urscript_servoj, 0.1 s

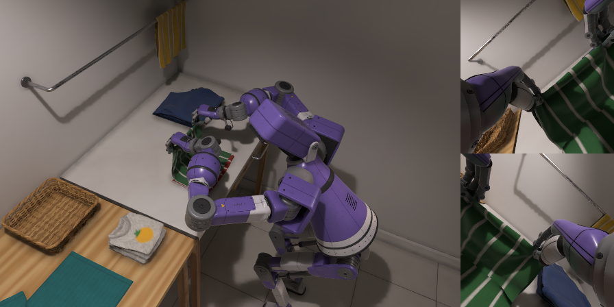R joints 133 47 -86 120 34 -72 71, 618 -102 975, 51 0 -86, 85 16 50, 0, tips 17 48 121, 25 57 126, 4 55 125, -13 50 121. L joints 134 46 -87 120 34 -72 73, 619 93 975, 51 -1 -86, -85 16 -50, 0, tips 21 -47 122, 22 -60 127, 4 -47 122, -13 -49 122. Torso joints 265. Base. Camera -20 1036 2032, 27 -67 -69, -90 -42 5
servoj([2.3152, 0.8214, -1.4989, 2.1027, 0.5998, -1.2564, 1.2393]) # right
rq_move(255) # right
set_thumb([0.017, 0.048, 0.121]) # right
set_index([0.025, 0.057, 0.126]) # right
set_middle([0.004, 0.055, 0.125]) # right
set_ring([-0.013, 0.050, 0.121]) # right
servoj([2.3399, 0.7952, -1.5270, 2.0949, 0.6008, -1.2608, 1.2673]) # left
rq_move(255) # left
set_thumb([0.021, -0.047, 0.122]) # left
set_index([0.022, -0.060, 0.127]) # left
set_middle([0.004, -0.047, 0.122]) # left
set_ring([-0.013, -0.049, 0.122]) # left
set_torso([0.265])
set_base([0.000, 0.000, 0.0000])

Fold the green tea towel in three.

servoj([2.3105, 0.8274, -1.4981, 2.1224, 0.5932, -1.2669, 1.2482]) # right
set_thumb([0.019, 0.071, 0.108]) # right
set_index([0.019, 0.036, 0.116]) # right
set_middle([0.005, 0.046, 0.120]) # right
servoj([2.3344, 0.7993, -1.5273, 2.1141, 0.5925, -1.2720, 1.2774]) # left
set_thumb([0.020, -0.073, 0.106]) # left
set_index([0.019, -0.035, 0.115]) # left
set_middle([0.004, -0.044, 0.120]) # left
